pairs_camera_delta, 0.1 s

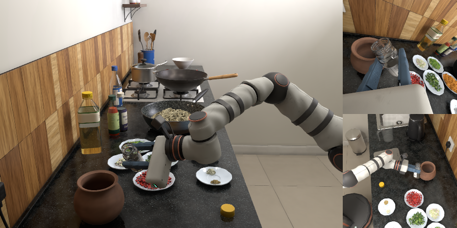R -104 94 853, -90 6 42, 20 -82 54, 42. Camera 550, 0 -94 -33

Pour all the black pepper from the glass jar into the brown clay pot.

position x=-16 y=-4 z=+1 rotation rx=+5.0 ry=-1.7 rz=-2.8 grip=-8
